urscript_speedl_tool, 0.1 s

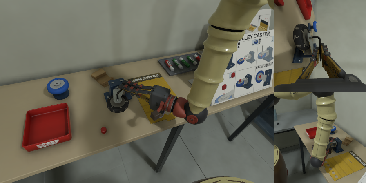R -21 445 453, -88 8 47, -6 -100 5, 5. Base. Camera 562, 4 72 69, 100 -6 0

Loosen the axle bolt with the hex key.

speedl(in_tool([-0.005, 0.000, 0.013, 0.01, 0.34, -0.03]), a=5)
rq_move(255)
set_base([0.000, 0.000, 0.00])
